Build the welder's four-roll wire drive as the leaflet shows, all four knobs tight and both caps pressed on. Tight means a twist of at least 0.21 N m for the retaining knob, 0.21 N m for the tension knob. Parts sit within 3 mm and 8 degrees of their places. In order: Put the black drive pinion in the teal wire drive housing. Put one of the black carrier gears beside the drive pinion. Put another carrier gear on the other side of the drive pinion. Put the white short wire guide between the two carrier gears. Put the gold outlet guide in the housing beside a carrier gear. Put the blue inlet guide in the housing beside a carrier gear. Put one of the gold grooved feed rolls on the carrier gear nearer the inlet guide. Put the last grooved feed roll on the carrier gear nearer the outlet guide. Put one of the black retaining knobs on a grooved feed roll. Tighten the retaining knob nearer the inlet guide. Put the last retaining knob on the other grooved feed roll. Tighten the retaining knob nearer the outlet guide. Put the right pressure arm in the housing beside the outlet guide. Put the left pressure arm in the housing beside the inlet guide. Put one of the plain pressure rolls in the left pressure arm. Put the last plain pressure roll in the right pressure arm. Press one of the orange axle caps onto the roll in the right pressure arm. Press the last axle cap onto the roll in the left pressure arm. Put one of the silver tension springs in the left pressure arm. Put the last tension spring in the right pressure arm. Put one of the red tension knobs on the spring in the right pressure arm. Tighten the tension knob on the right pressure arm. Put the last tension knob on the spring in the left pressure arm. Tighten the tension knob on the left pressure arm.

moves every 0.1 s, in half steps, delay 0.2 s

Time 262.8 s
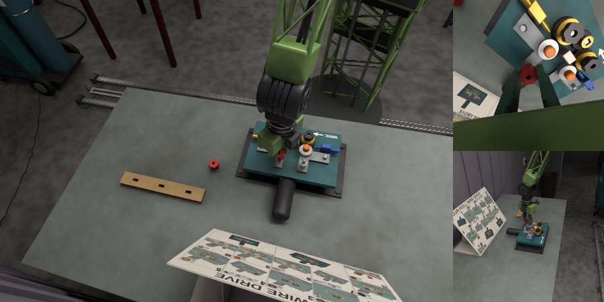C558 R519678355500600500581500558030e547516406

R500500500500580500500
R500500500500580500500
R500500500500578500500
R500500500500568500500
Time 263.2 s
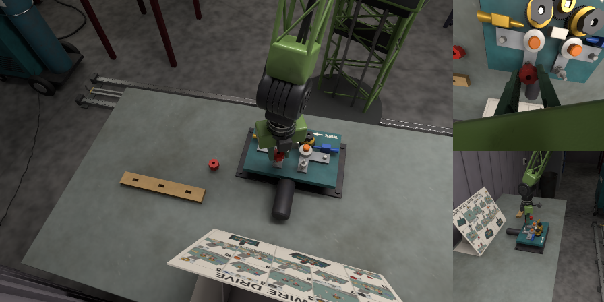C558 R519679355500600500600500501030e547516406

R500500500500538500500
hold
R500500500500502500500
hold
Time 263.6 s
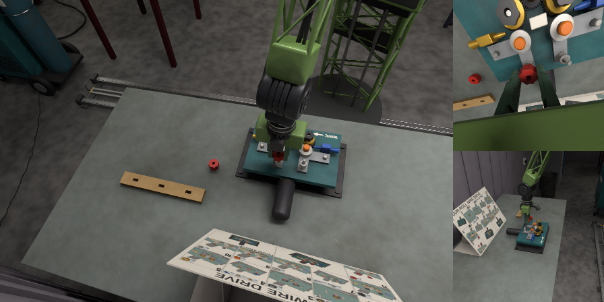C558 R519679355500600500595500469030e547516406

hold
R500498500500498500510
R500498500500494500508
R500498500500482500500
R500500500500466500500
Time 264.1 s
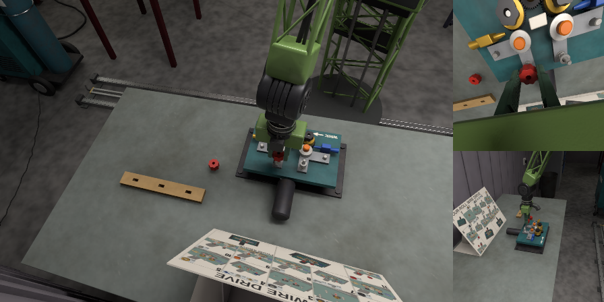C558 R519678355500600500595500470034e547516406

R500502500500446500500
R500500500500430500500
R500500500500422500500
R500500500500422500500
